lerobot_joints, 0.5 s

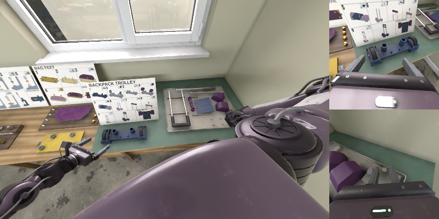R joints 59 95 -125 96 -11 -57 -17, 219 -699 51, 11 -81 -58, -99 -13 0, 28. L joints 32 75 -70 115 -12 -1 -123, 465 173 127, 51 -61 -60, -77 -64 0, 110. Torso joints 759. Base. Head -30 54. Camera 116 -38 711, 51 -29 -81, -50 -87 0
{"right_j1.pos": 59.4, "right_j2.pos": 94.8, "right_j3.pos": -124.8, "right_j4.pos": 96.2, "right_j5.pos": -10.8, "right_j6.pos": -56.9, "right_j7.pos": -17.1, "right_grip.pos": 25, "left_j1.pos": 32.0, "left_j2.pos": 75.1, "left_j3.pos": -70.0, "left_j4.pos": 114.8, "left_j5.pos": -11.7, "left_j6.pos": -1.3, "left_j7.pos": -122.7, "left_grip.pos": 100, "t1.pos": 759.3, "forward.pos": 0.0, "left.pos": 0.0, "turn_left.pos": 0.0, "pan.pos": -30.1, "tilt.pos": 54.1}

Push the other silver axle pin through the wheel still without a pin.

{"right_j1.pos": 59.4, "right_j2.pos": 94.8, "right_j3.pos": -124.8, "right_j4.pos": 96.3, "right_j5.pos": -10.8, "right_j6.pos": -56.9, "right_j7.pos": -17.1, "right_grip.pos": 0, "left_j1.pos": 32.0, "left_j2.pos": 75.1, "left_j3.pos": -70.0, "left_j4.pos": 114.8, "left_j5.pos": -11.7, "left_j6.pos": -1.3, "left_j7.pos": -122.7, "left_grip.pos": 100, "t1.pos": 759.3, "forward.pos": 0.0, "left.pos": 0.0, "turn_left.pos": 0.0, "pan.pos": -30.0, "tilt.pos": 54.1}
